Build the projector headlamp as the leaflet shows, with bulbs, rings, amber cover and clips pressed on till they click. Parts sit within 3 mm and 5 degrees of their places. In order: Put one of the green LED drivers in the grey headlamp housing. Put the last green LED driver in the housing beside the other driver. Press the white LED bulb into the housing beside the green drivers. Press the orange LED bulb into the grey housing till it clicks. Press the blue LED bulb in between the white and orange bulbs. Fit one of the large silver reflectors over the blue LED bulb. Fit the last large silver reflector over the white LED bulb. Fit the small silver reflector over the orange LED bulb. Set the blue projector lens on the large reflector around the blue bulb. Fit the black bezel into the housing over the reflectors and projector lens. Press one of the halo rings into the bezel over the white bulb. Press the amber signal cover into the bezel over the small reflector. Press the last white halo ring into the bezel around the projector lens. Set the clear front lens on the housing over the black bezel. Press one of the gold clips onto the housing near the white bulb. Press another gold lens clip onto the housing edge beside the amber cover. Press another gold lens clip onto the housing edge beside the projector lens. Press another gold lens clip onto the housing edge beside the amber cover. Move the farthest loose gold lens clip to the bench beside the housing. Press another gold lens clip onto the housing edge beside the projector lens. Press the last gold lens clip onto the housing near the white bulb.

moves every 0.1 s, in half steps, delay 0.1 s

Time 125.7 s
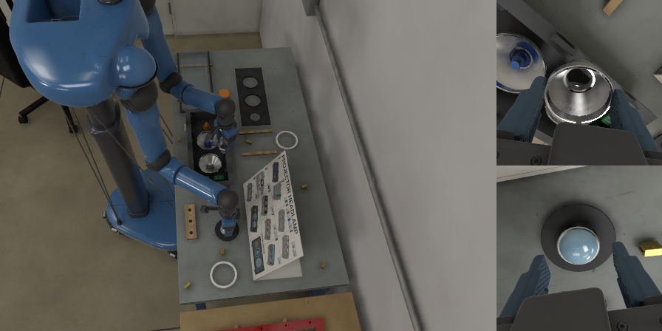C559 R499884409500600500512500401070e433831453 L490863497500600500566500425070e432828547

L434508576500468500500
L442510582501468501500
L452512587501470501500
L460514590501470501500
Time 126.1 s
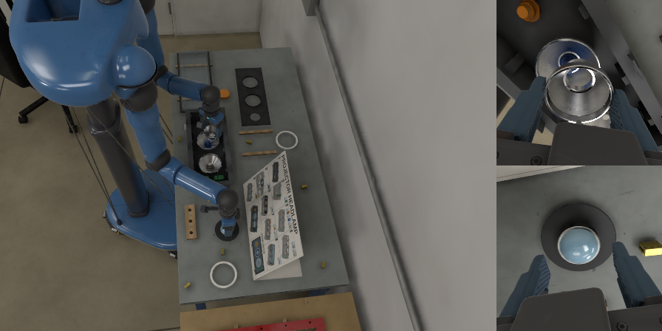C559 R499884409500600500512500401070e433830453 L477865515500600499582499443070e416831561

L469516591501472501500
L479528578500478500500
L487540560501482499500
L493546539501488499500
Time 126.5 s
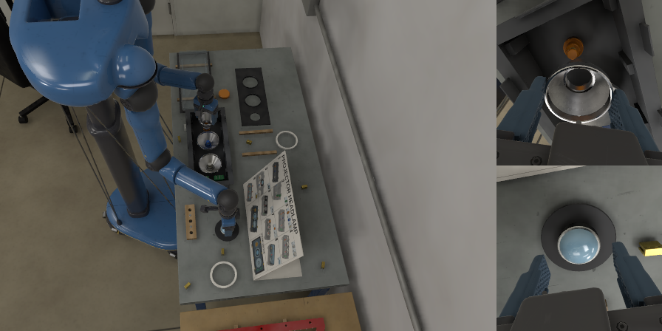C559 R499884409500600500512500401070e433831453 L472871532500600499591500458070e403829568

L496546522
L498530510500498500500
hold
hold
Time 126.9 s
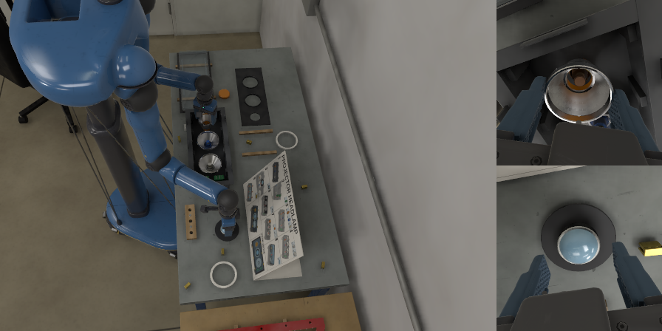C559 R499884409500600500512500401070e433830453 L472878535500600499592499461070e400829569

hold
L500502500
L501506501
L501508501499500501500
L501508501
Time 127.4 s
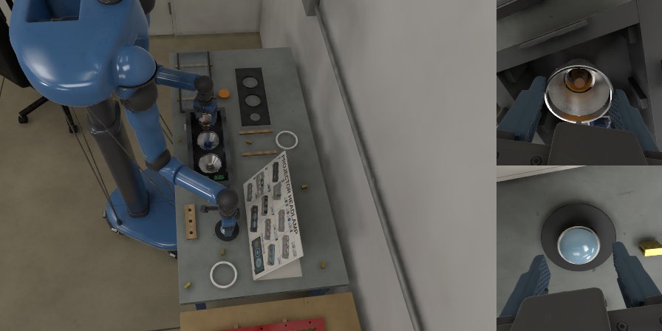C559 R499884409500600500512500401070e433831453 L472879536500600499592500461070e400829569

L500508500
L500508500
L500508500
L500508500
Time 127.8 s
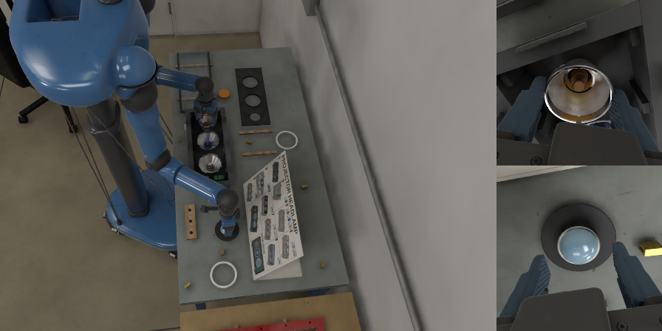C559 R499884409500600500512500401070e433831453 L472881536500600499592500461070e399829569

L500510500
L500510500
L500508500
L500508500
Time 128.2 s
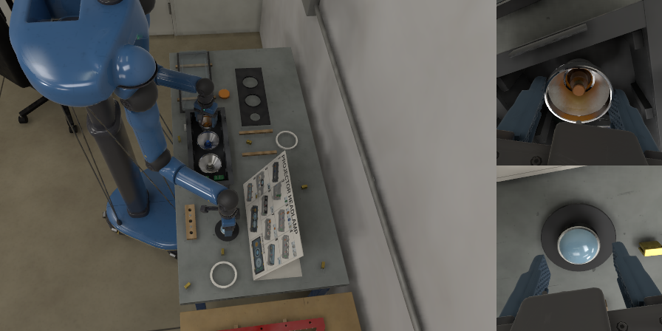C559 R499884409500600500512500401070e433831453 L472883536500600499592500461070e399829569

L499506501
L499504501
hold
L500502500
hold
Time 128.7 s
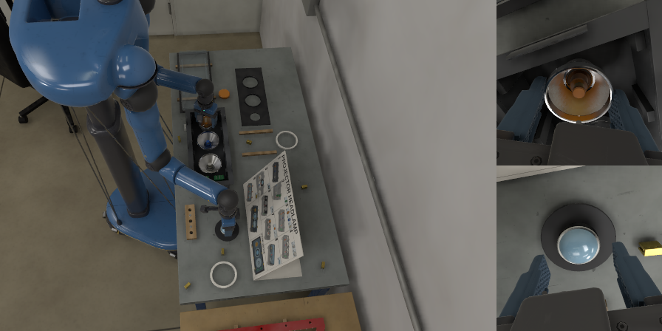C559 R499884409500600500512500401070e433830453 L472884536500600499592500461070e399829569

R500504500
R500522500
R499540501
R499546501
R500540503
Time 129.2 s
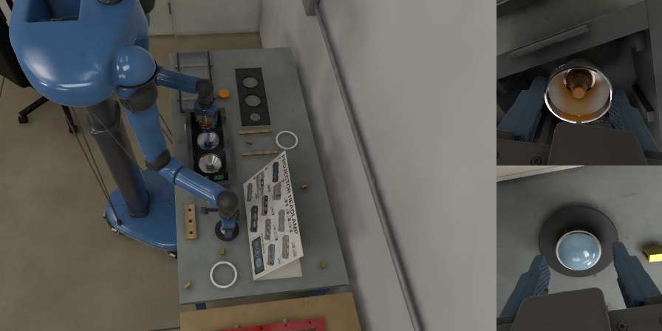C559 R499888409500600500512500401070e432831453 L472884536500600499592500461070e399829569

R501522501
R500506500
hold
R500498500499500499460
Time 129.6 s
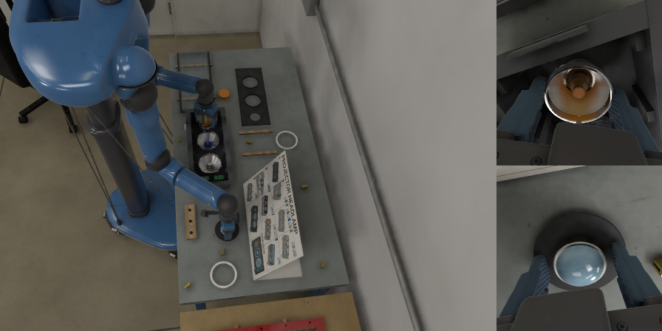C559 R499894409500600500512500401070e432830453 L472884536500600499592500461070e399829569

R500498500499500499460
R500500500500500500460
R500500500
R500500500500500500460
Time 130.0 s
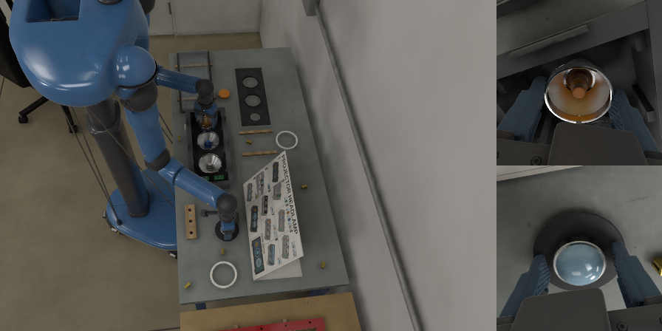C559 R499894409500600500512500401066e432831453 L472884536500600499592500461070e399829569

R500498500500500500460
R500498500500500500490
R500498500500500500490
R500500500500500500490
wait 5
L500502500500500500510
L500502500500500500508
hold
hold
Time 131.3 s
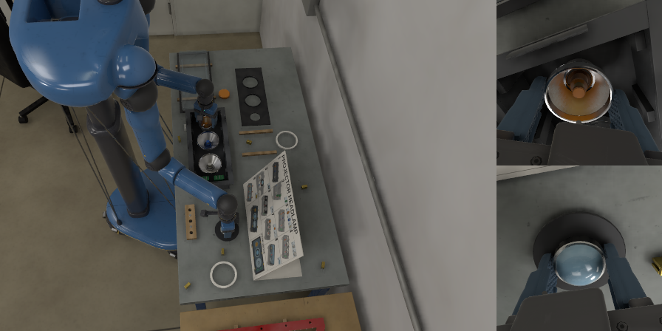C559 R498894409500600500512500401053e432831453 L472884536500600499592500461070e399829569

hold
hold
R501494501 L500492500
R500472506 L500468503
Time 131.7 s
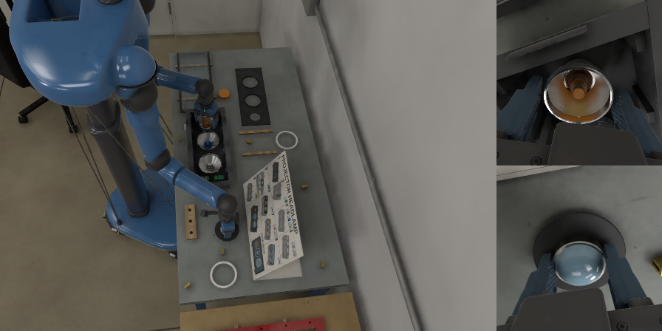C559 R499894409500600500512500401053e432831453 L472884536500600499592500461078e399829569

R497450514 L507446510500504500516
R491442535 L517438525500514500500
R486442559 L528442542500522500500
R481444577 L543460559501530501500
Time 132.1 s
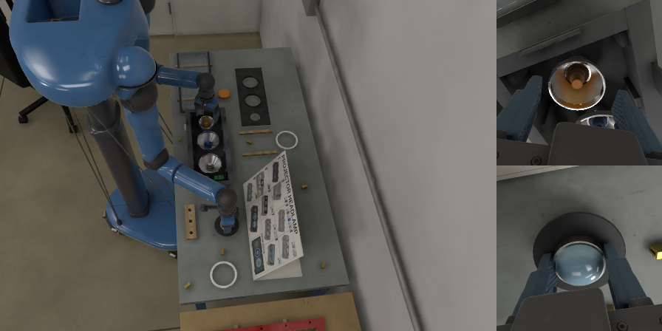C559 R498885413500600500512500401053e430831455 L474874538500600499590500457078e400829567

R479446587 L551482567501534501500
R480448591 L556498568501538501500
R479452592 L561510567503538500500
R477466597 L565518562503538500500
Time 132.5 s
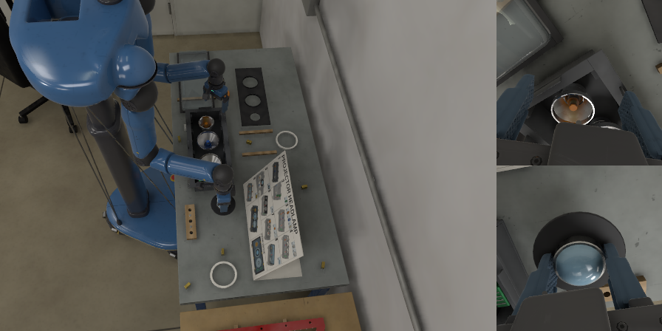C559 R494873431500600499512499401053e420830458 L484869552498600499576501436094e408830562

R475482601 L568524560503538500500
R475494604 L571526557501538499500
R475500604 L571526554501538499500
R477504605 L574526549503538497500
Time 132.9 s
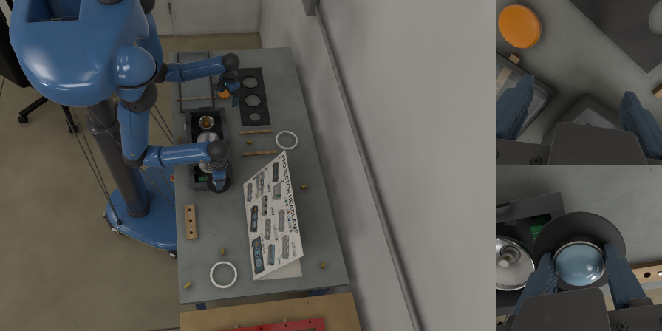C559 R488868453500600499512499401053e411828455 L499874565498600501555502416094e422830562

R477508605 L579528545503538497500
R477512605 L582528542501538499500
R477516605 L579524536501538499500
R477516605 L567520529503532497500
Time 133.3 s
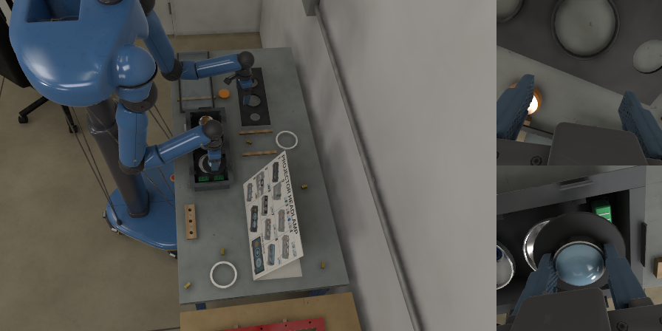C559 R482870478500600499512499401053e412828445 L518880577499600503525503403094e442827565

R477516605 L549514521501522499500
R475516604 L526506511501510499500
R477516599
R481520580 L499500499
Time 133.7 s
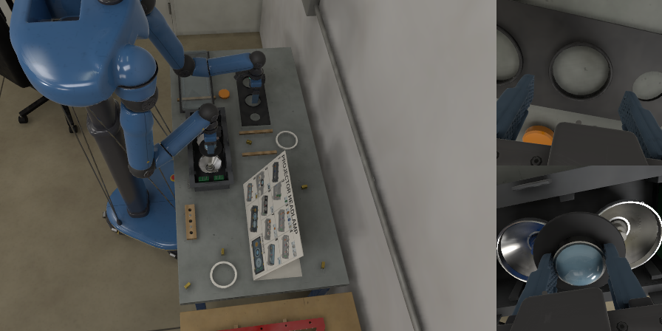C559 R477873500500600499512499401053e422830446 L527883581499600504511504401094e448825566

R486522556 L499500499500500500500
R494514529
R500504508
hold
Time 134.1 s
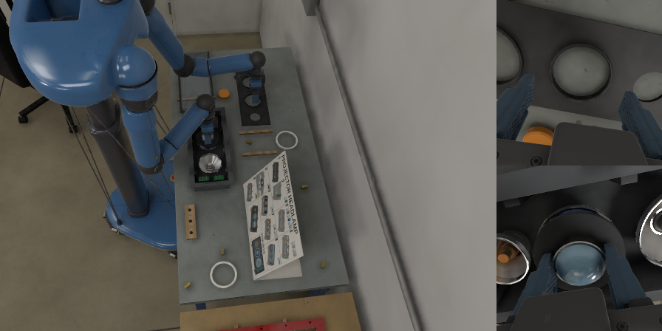C559 R475877510500600499512499401053e426830449 L527883580499600504511504401094e448825566

hold
hold
R500504500
R500508500
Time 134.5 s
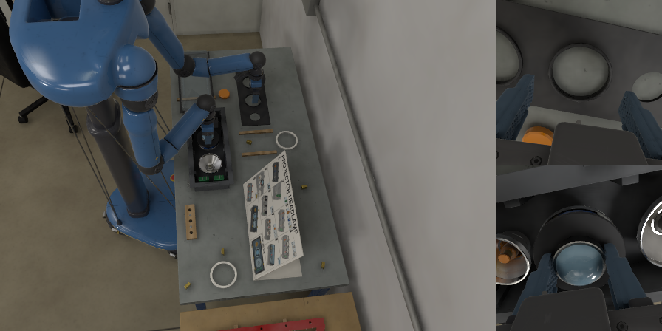C559 R475877510500600500512500401053e426830449 L527883580499600504511504401094e448825566

R499508499
R499508499
R500508500
R500508500
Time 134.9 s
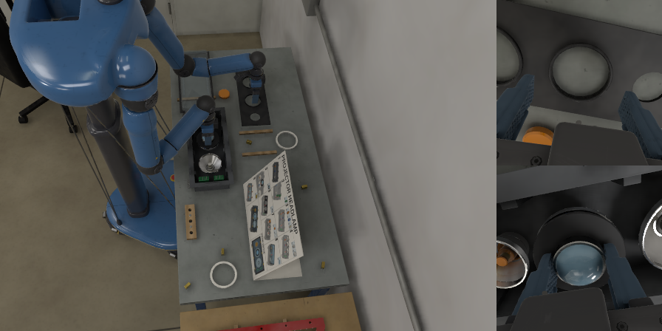C559 R475879510500600500512500401053e425830448 L527883580499600504511504401094e448825566

R500508500
R500506500
hold
hold
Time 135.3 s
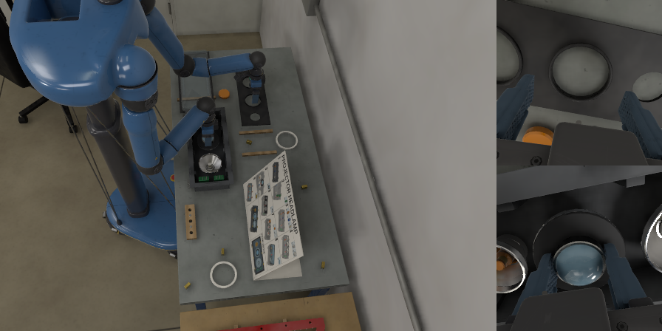C559 R475881510500600500512500401053e425830448 L527883580499600504511504401094e448825566

L500522500496502498500
L501546501493502498500
L500552503494502500500
L501546501
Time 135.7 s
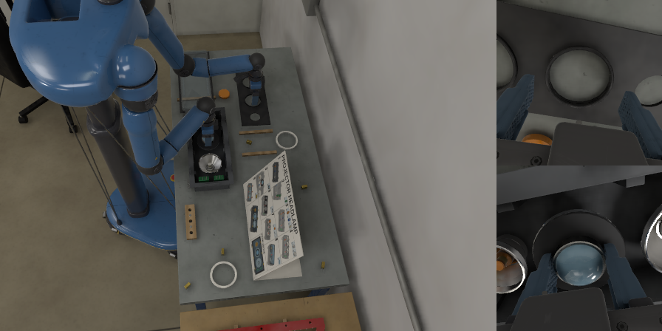C559 R475881510500600500512500401053e425830448 L527890581500600501510501401094e449824567

L501528499
hold
R499500499
L497498500499500499460
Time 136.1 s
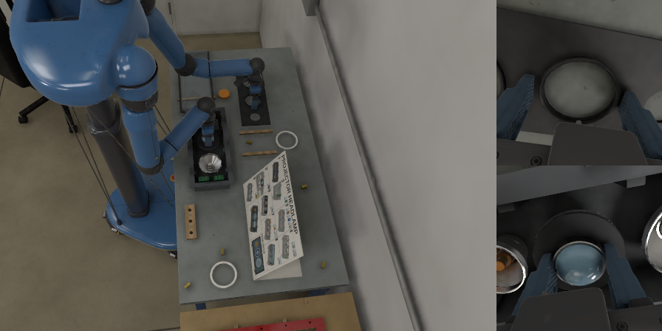C559 R475881510500600500512500401053e425830448 L527895581500600500510500400094e449824567

L499500501499500499460
L500500500500500500460
L500500500501500501460
L500498500500500500490
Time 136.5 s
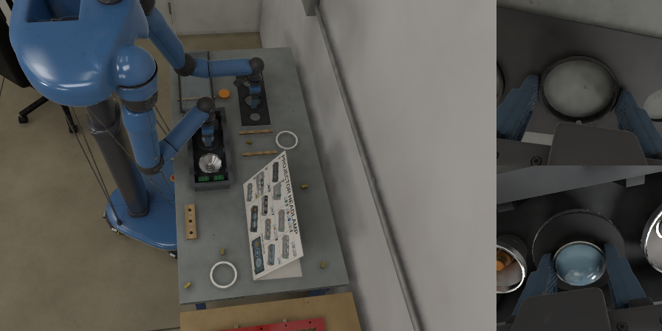C559 R475881510500600500512500401053e425830448 L527895580500600500510500400085e449824567

L500498500500500500490
L500500500500500500490
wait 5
R500502500500500500510
R500502500500500500509
hold
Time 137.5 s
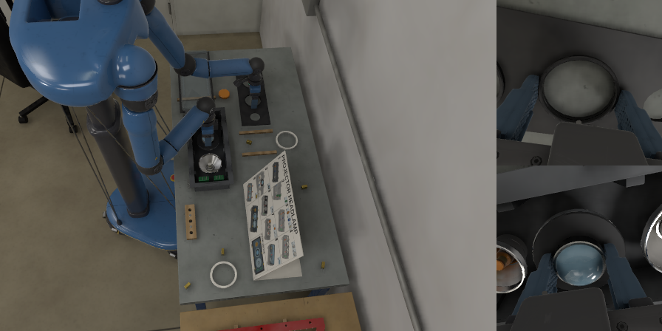C559 R475881510500600500512500401053e425830448 L527895580500600500510500400085e449824567

hold
hold
hold
R500486500 L501486499500502500500
R499460499 L502460496500504500500
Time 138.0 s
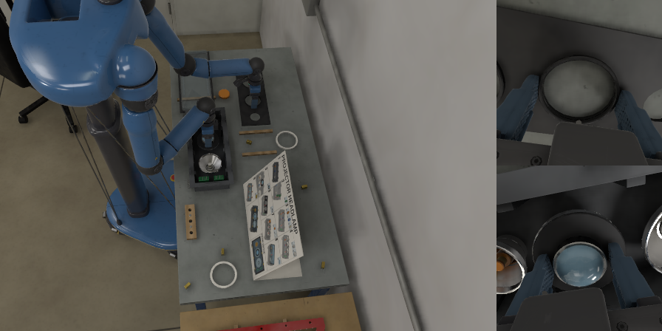C559 R475881510500600500512500401062e425830448 L527895580500600500510500400085e449824567

R503446492501500499492 L501444489500510500500
R508448479 L500442476500518500500
R513460455 L502444463501528501500
R523476430 L502446458503534500500
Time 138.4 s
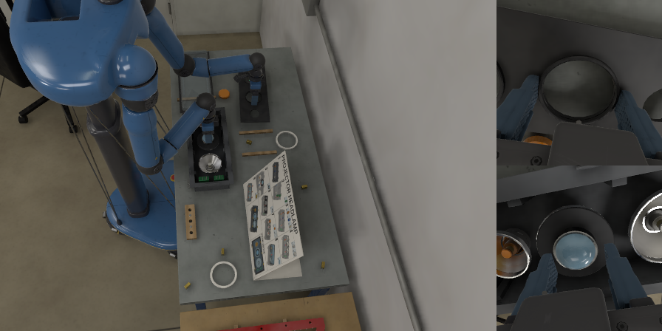C559 R476871508500600500512500401054e425830448 L527885578500600499502499400085e448825566

R530488411 L502446455500536500500
R529492401 L499446455500536500500
R526494398497500500500 L499448455500536500500
R523496398 L496454457500536500500
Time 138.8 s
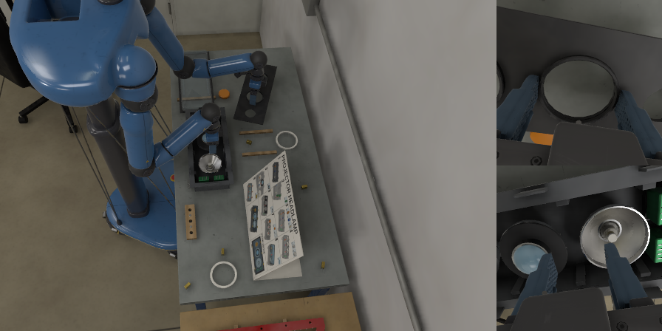C559 R482867487500600501512501401054e416829446 L528871567500600500472500404085e449825563

R522496396 L498466459500536500500
R522496396 L496480460500536500500
R518496395 L493490460500536500500
R513496393 L493494460500536500500
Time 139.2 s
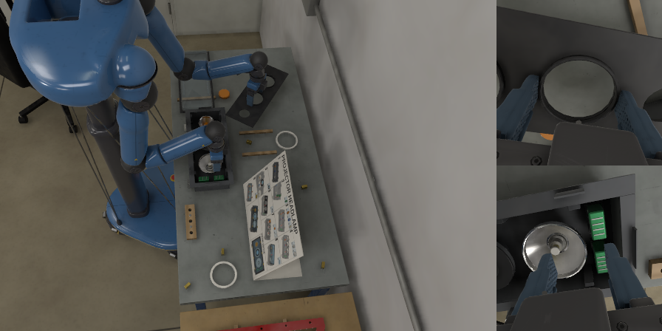C559 R487866465500600501512501401054e411828452 L527865558500600500446500416085e449825560

R509494394 L492496461500536500500
R506494394497500497500 L490496463499536499500
R505496393 L489496464499536499500
R504496394 L487496465500536500500
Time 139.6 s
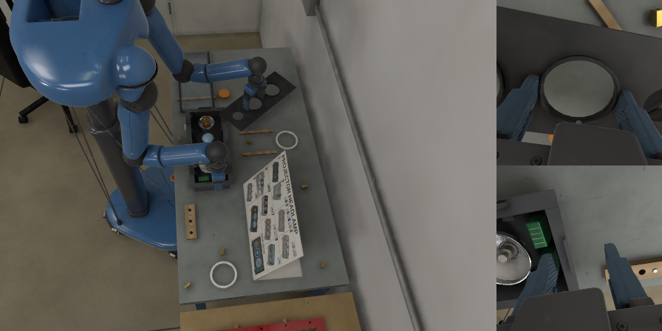C559 R488865445501600501512501401054e412829458 L525865550500600500427500432085e448825558

R501494394 L487496465500536500500
R497494392 L486496467500536500500
R495496402 L483496467501536499500
R495498423 L483494467501536499500
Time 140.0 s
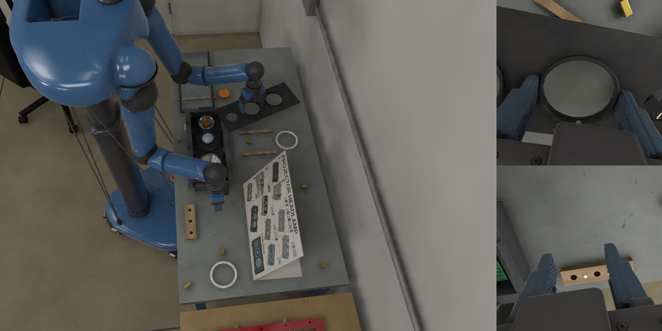C559 R488864419501600501512500401054e424830458 L522864542500600500409500458085e446825556

R495498450 L482494468499536499500
R497498479 L482496471499536499500
R499498496 L480496472500536500500
L477494472500536500500
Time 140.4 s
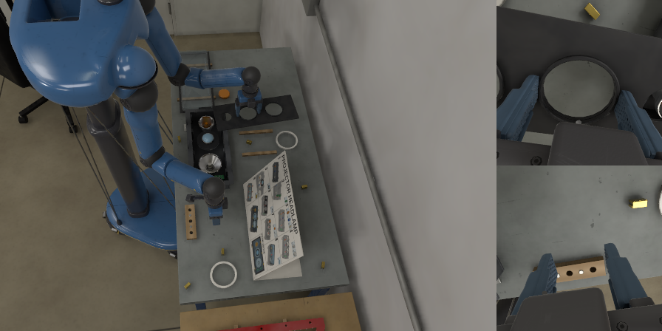C559 R487864410501600500512500401054e427830457 L518863535500600500401500485085e443826554

L476496473500534500500
L476496473500536500500
L476496473500536500500
L474496475499536499500
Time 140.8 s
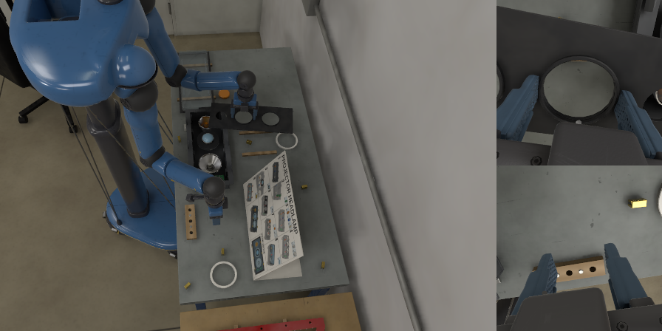C559 R488864410501600500512499401054e427830457 L514863529500600500400500510085e441827553

L473494476499536499500
L471494477499536499500
L470496479499536499500
L470496479499536499500
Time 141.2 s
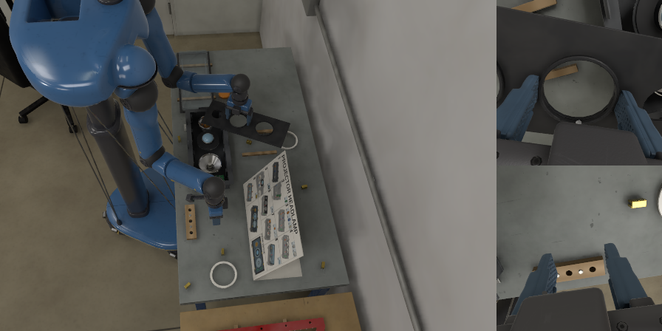C559 R488864410501600500512499401054e427830457 L507862523501600500408501540085e436828553

L468496477500536497500
L467496479499536496500
L467494481497536497500
L464496484499534499500
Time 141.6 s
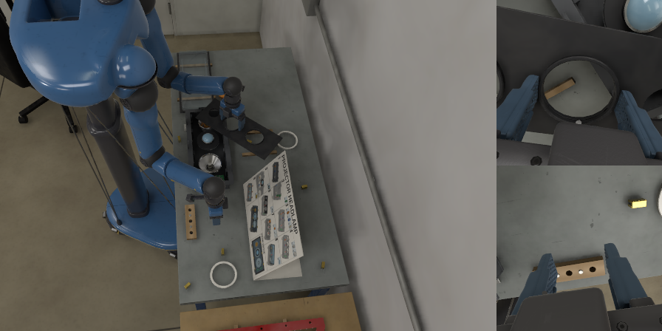C559 R488864410501600500512499401054e427830457 L500861519503600499423503564085e431829554

L463496483500534497500
R500500500 L463496483499536496500
L461496484497536497500
L460496485499536499500
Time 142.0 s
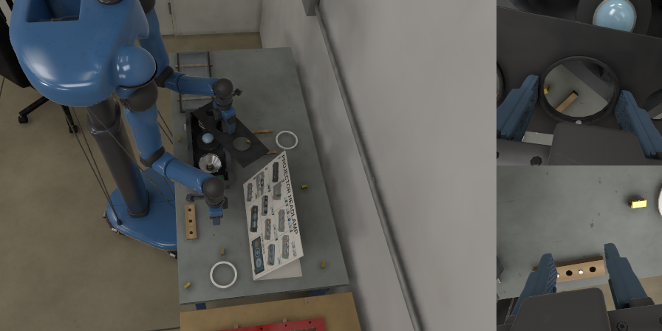C559 R488864410501600500512499401054e427830457 L492861515504600498444504583085e425830556

L460494485500536497500
L458496487500536497500
L457498488499536499500
L457502491500534500500
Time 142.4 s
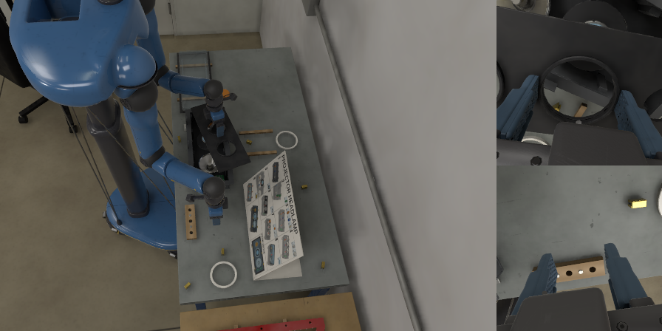C559 R488864410501600500512499401054e427830457 L484860512505600497466505594085e421830558

L465518494503526503500
L476540497507516507500
L485552498505510509500
L494556500
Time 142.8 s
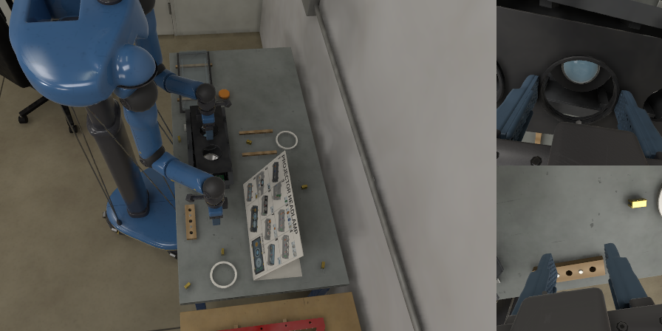C559 R488864410501600500512499401054e427830457 L476866511501600500487501599085e417831561

L499544501
L500520500
hold
hold
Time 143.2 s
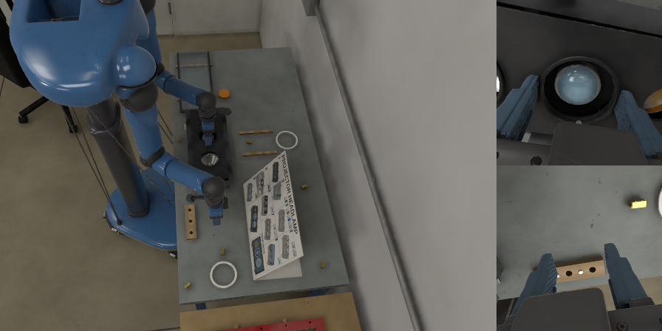C559 R488864410501600500512499401054e427830457 L475874511500600500488500599085e416831562

hold
L500498500
L500498500500500500500
L499502501501500499500
L499508501503500500500
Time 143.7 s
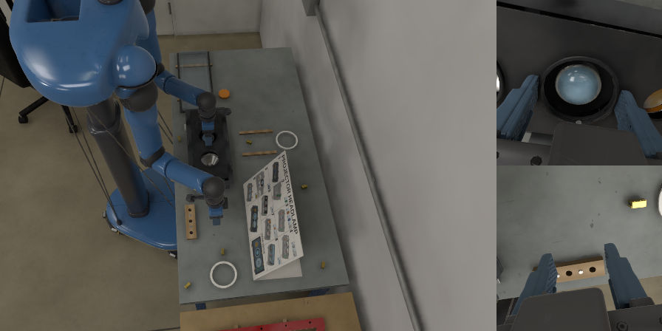C559 R488864410501600500512499401054e427830457 L475874511500600500488500599085e416831562

L499510501
L500508500
L500508500
L500508500
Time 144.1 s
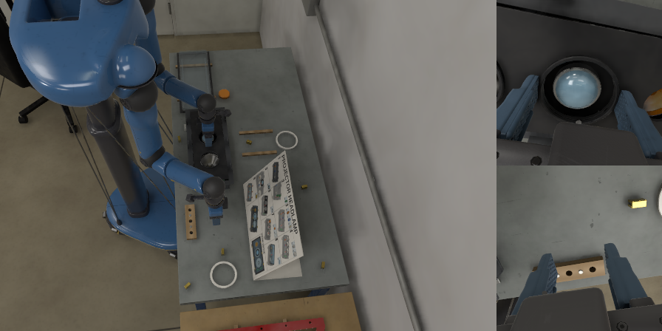C559 R488864410501600500512499401054e427830457 L475877511500600502488498599085e416831562

L499508499
L500510500
L500498500
hold
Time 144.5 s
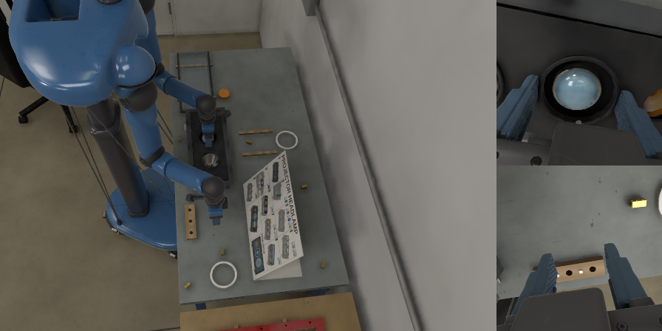C559 R487864410501600500512499401054e427830457 L475877511500600502488498599085e416831562

hold
hold
hold
hold
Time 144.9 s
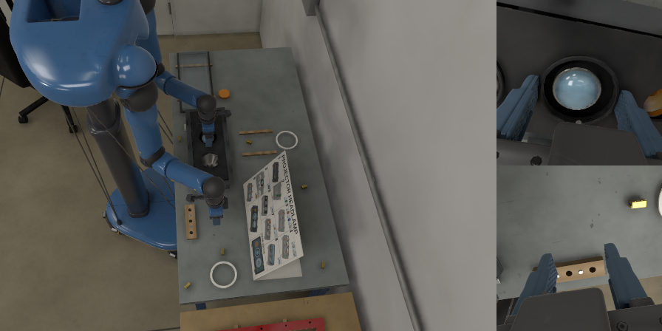C559 R488864410501600500512499401054e427830457 L475877511500600502488498599085e416831562

L497498500
L497494500499500499500
L499492499
L499494499499502501500
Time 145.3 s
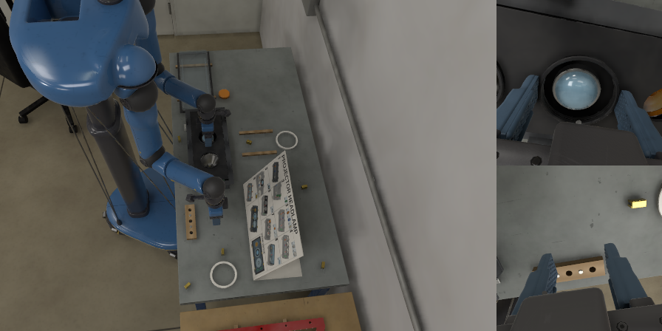C559 R488864410501600500512499401054e427830457 L475876511500600501488499599085e415831562

L499498499500502503500
L499504499
L499506499
L500506500
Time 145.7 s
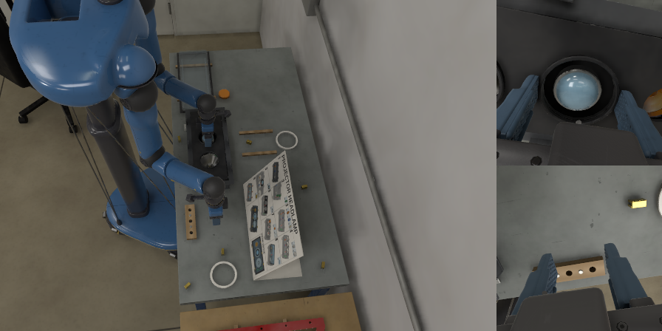C559 R488864410501600500512499401054e427830457 L475877511499600501489498599085e416831562

L500508500
L500508500
L500508500
L500510500
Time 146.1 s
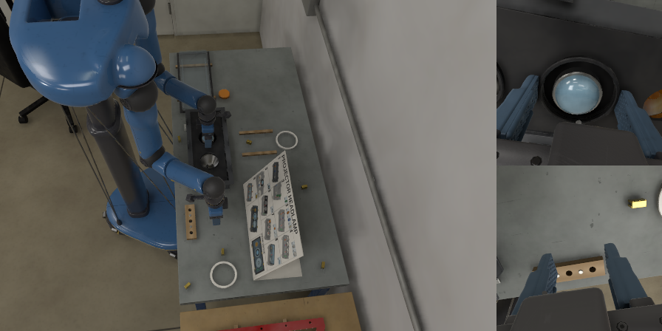C559 R488864410501600500512499401054e427830457 L475878511499600502489498599085e416831562

L500498500
hold
hold
hold
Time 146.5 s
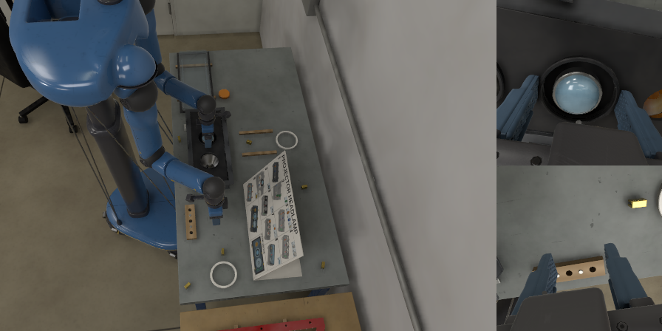C559 R488864410501600500512499401054e427831457 L475878511499600502489498599085e416831562

hold
hold
L500484500
L500472500500500497500
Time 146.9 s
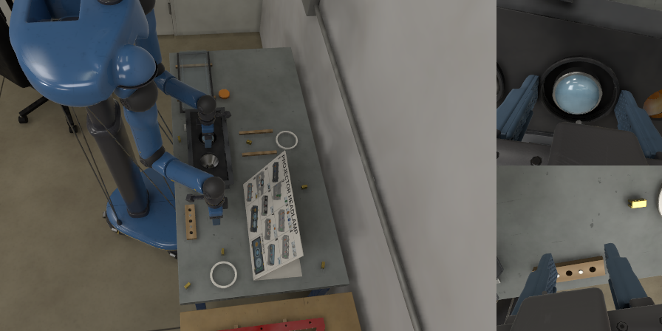C559 R488864410501600500512499401054e427830457 L475878511499600502489498599085e416831562

L500478500500500492500
L500490500501500489500
hold
hold
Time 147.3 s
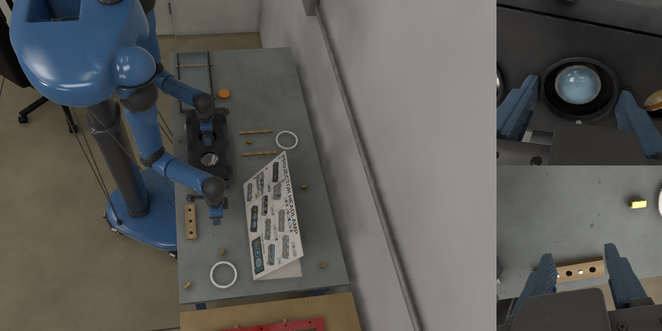C559 R488864410501600500512499401054e427830457 L475874511505600502489499599085e415831563

hold
hold
hold
L500500500
L500504500
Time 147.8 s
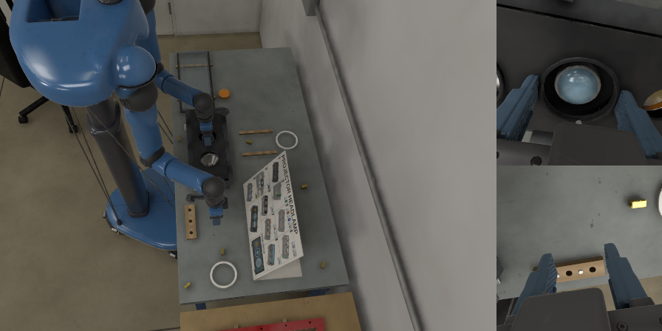C559 R488864410501600500512499401054e427830457 L475874511505600502489499599085e415831563

L500508500
L500510500
L500508500
L500506500
